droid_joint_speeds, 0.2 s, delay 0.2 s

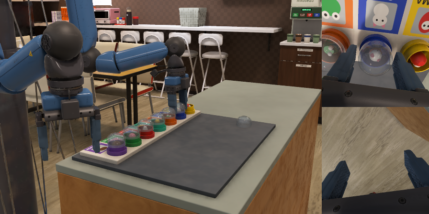R joints 5 16 99 0 -115 29, 515 -251 940, 0 0 -100, 56 83 0, 94. L joints 28 -2 107 2 -101 -27, 399 373 862, 7 0 -100, -1 100 0, 63. Torso joints 737. Base. Camera 1062 -728 1226, -54 80 -27, 83 56 -1

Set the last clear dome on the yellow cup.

[-0.01, 0.01, -0.02, 0.00, 0.00, 0.00, 0.00, -0.02, 0.37, -0.08, 0.02, -0.28, 0.04, 0.33, 0.000, 0.000, 0.000, 0.00]
